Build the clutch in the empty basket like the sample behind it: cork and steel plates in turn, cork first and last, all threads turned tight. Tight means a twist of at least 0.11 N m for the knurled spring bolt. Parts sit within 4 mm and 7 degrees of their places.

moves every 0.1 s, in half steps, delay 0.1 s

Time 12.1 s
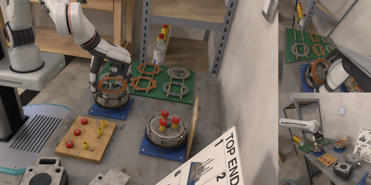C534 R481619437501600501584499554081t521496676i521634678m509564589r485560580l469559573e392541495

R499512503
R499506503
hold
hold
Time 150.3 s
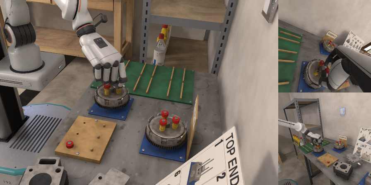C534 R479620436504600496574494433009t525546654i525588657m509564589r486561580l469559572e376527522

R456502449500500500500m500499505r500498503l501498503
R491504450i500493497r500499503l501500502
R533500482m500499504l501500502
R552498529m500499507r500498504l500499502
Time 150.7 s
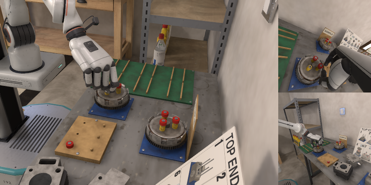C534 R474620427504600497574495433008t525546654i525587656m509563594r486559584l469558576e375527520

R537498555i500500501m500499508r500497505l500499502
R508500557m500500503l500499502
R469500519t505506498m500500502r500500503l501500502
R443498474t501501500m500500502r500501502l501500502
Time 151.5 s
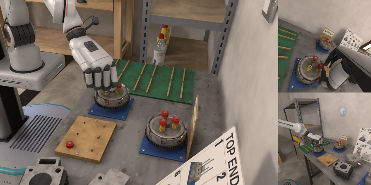C534 R474620427504600497574495433008t525546655i525587657m509562603r486557591l469557581e375527520

R537498555l500500502
R506500558t509505499
R470500521t506506498l501499501
R444498476t501501499i500499500l501499501
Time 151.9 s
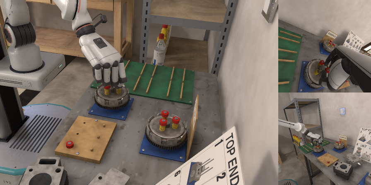C534 R478620436504600496574494433008t525546655i525588656m509561604r486557593l469556583e375527522

R456500449t499500500r500500501
R492504447i501493498l500500501
R533502482
R552500529i500499500m499500501
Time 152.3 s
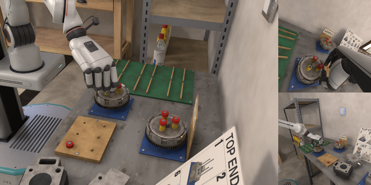C534 R475620427504600497574495433007t524546654i525588656m509561605r486557594l470556584e375527520

R537498555
R506500558t509504500
R470500521t507506499
R444498476t501502500
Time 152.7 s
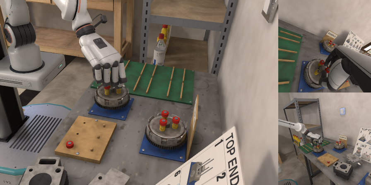C534 R478620436504600496574494433008t525545655i525588657m509561605r486557594l470556584e375527522

R456500449t499500500
R490504448
R533500482
R552498529
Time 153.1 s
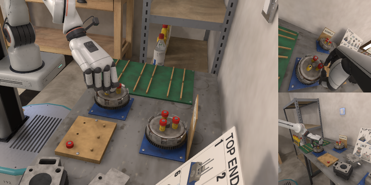C534 R474620427504600497574495433008t525546655i525588657m508561605r486557594l470556584e375527520

R537498555
R506498556t507505499
R469500519t504506499
R444498476t501501500
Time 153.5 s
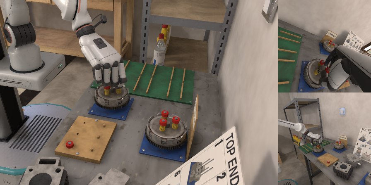C534 R478620436504600496574494433008t525545655i525588657m508561605r486557594l470556584e375527522

R456500449i500498499
R490504448t499499500i500492497
R533500482
R554498528i500499500
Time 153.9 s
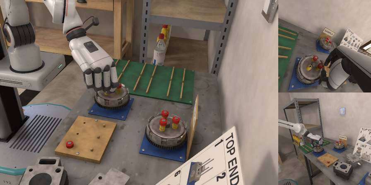C534 R474621427504600497574495433008t525546655i525588656m508561605r486557594l470556584e375527520

R537498555
R506498556t507505499
R469500519t504506499
R444498476t501502500
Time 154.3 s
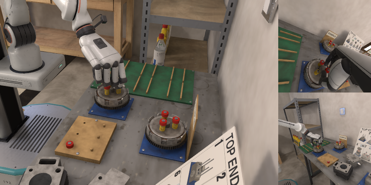C534 R478620436504600496574494433009t525545655i525589657m508561605r486557594l470556584e375527522

R456500449
R492502447t499499500i500492497
R533500482
R553498530i500499500
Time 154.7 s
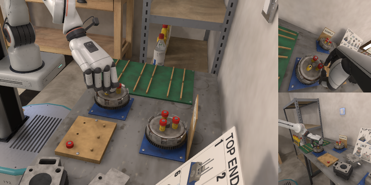C534 R474620427504600497574495433007t525546655i525588657m508561605r486557594l470556584e375527520

R538498557
R506500558t509505500
R469500519t505506499
R444498476t501502500
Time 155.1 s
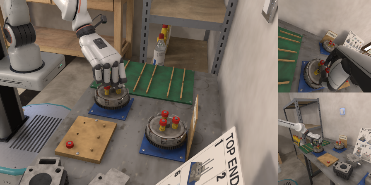C534 R478620436504600496574494433009t525545655i525589657m508561605r486557594l470556584e375527522

R456500449t499500500
R492504447i501492497
R533500482
R553498530i500499499
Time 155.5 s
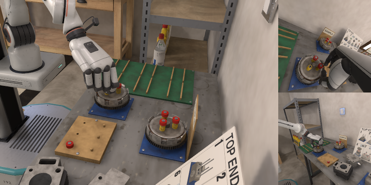C534 R474621427504600497574495433007t524546655i525588657m508561605r486557594l470556584e375527520

R538498557
R506498556t507505499
R468500517t505506498
R444498476t501501500i500498500
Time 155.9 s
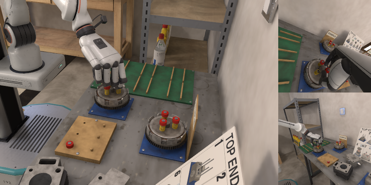C534 R478621436504600496574494433008t524546655i525589657m508561605r486557594l470556584e375527522

R457500450
R490502448t499499500i500493498
R522500477
R523500513
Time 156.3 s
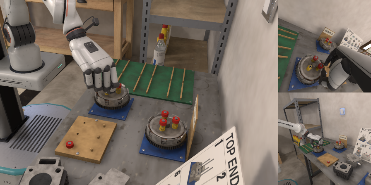C534 R474621427504600497574495433008t525546655i525588657m508561605r486557594l470556584e375527520

R511500533i500499500
R507500530
R504498516t502501500
hold
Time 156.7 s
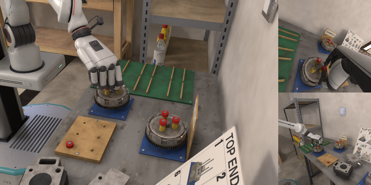C534 R477621432504600496574494433008t524545655i525588657m508561605r486557594l470556584e375527521

R499498503
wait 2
R520498503
R536498508
R515498515
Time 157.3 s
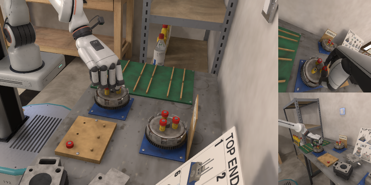C534 R478621433504600496574494433009t524544655i525588657m508561605r486557594l470556584e376527521

R478498514500500500500t500503499
R450498495
R445498475t499500500
R474500469
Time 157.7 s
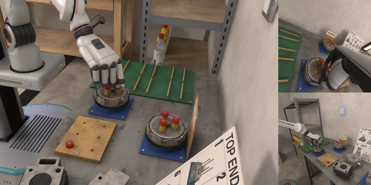C534 R478621435504600496574495433008t525546655i525589657m508561605r486557594l470556584e374527523

R512500480i501494497
R548498504i500497499
R554500528i500499500
R524498532t503503499
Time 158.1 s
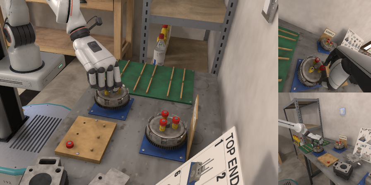C534 R477621430504600497574495433010t522543655i525588656m508561605r486557594l470556584e377528520

R487500523t504507498
R452498496
R444498476t500501500
R471500468t499500500
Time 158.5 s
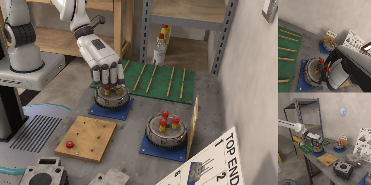C534 R476621434504600496574494433008t525546654i525590658m508561605r486557594l470556584e374527523

R511500478i500494497
R548498504t500499500
R554500528i500499499
R525500534
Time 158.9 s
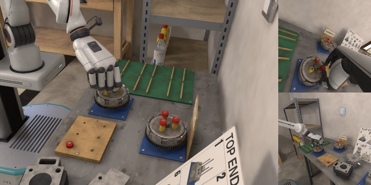C534 R476621430504600497574495433008t524545654i525588657m508561605r486557594l470556584e377528520

R487500523t503507498
R451498497
R444496476t500501500
R473500467i500497499
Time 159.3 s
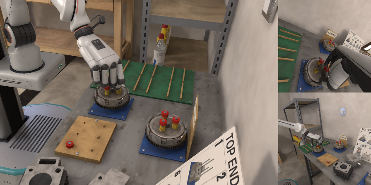C534 R476621434504600496574494433009t525546654i525591657m508561605r486557594l470556584e374527523

R511502478i501494499
R546500505
R554498528i500499500
R525498534
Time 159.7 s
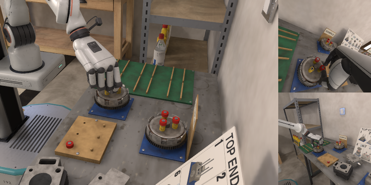C534 R477621430504600497574495433010t522543655i525588657m508561605r486557594l470556584e376528520

R488498525t505507498
R453498498t502504499
R443498474502498499500t500501500
R468500463501488502500t499499501
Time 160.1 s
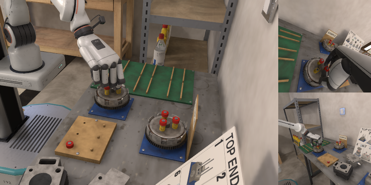C534 R476621434504600496574494433008t525546654i525590658m508561605r486557594l470556584e374527523

R503502469501476502500t499499500i500494497
R519500489500468500500i500497499
R515500510500468500500i500499500
R511498519499468498500
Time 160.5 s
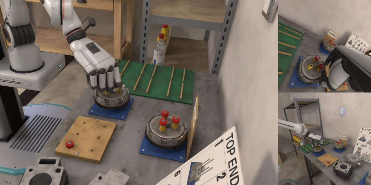C534 R475621429504600498584496446007t524546654i525588656m508561605r486557594l470556584e376528518

R511498519501470497500
R507500512502480499500
hold
hold
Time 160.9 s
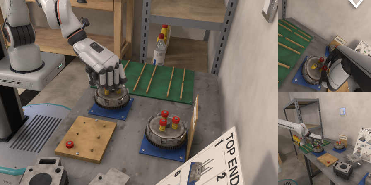C534 R477621432504600498593495464008t524545654i525588657m508561605r486557594l470556584e377529516

hold
Rt501500500i501494499
R498498501499500498500
Ri500495500
